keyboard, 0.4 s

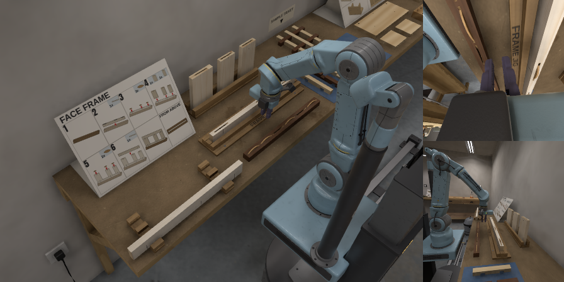R 198 1059 1030, 0 100 1, -69 0 72, 14. Base. Camera 1158, 0 76 65, 100 0 0

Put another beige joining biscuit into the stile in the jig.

> d2 f27 s54
